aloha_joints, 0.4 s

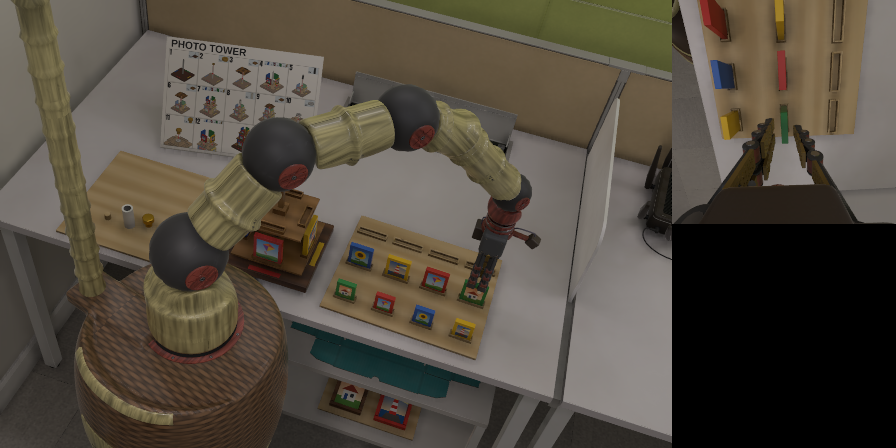R joints 29 43 35 61 0 42 -134, 633 -334 105, -1 0 -100, 97 26 -1, 30. Torso joints 311. Base. Camera -556 -586 1454, 60 33 -73, 56 -82 9
[0.507, 0.743, 0.602, 1.062, 0.001, 0.735, -2.340, 0.23, 0.311, 0.000, 0.000, 0.000]

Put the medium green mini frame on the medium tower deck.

[0.506, 0.817, 0.610, 1.025, 0.001, 0.690, -2.338, 0.23, 0.311, 0.000, 0.000, 0.000]
